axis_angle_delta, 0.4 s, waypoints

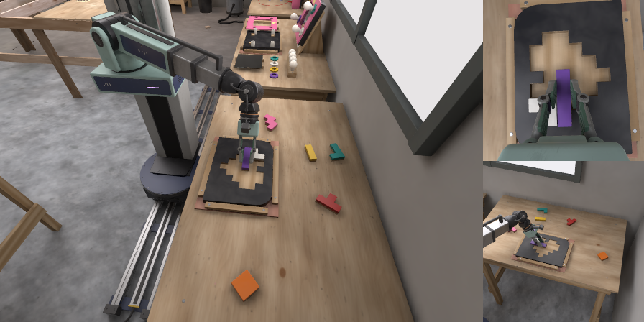R 422 559 45, 53 0 -85, 0 -100 0, 24. Camera 977 604 642, -67 -8 -74, -11 99 0

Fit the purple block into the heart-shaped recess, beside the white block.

position: 0.0 0.0 0.0; gripper: 3.9
